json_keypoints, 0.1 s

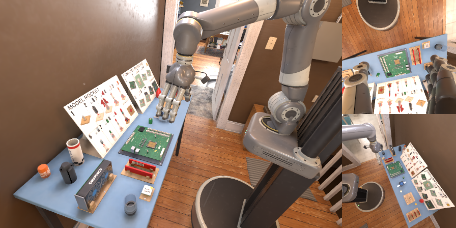R 448 311 332, 0 0 -100, 0 100 0, 152, tips 0 -92 176, 30 90 178, 0 90 178, -30 90 178. Base. Camera 192 835 672, 39 -73 -55, -84 -53 11
{"arm": {"points": [448.0, 310.6, 451.9, 448.0, 224.4, 331.9, 448.0, 396.7, 331.9], "thumb": [0.0, -92.3, 176.1], "index": [30.3, 90.1, 178.2], "middle": [0.0, 90.1, 178.2], "ring": [-30.3, 90.1, 178.2]}, "base": [0.0, 0.0, 0.000]}

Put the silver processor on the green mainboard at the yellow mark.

{}
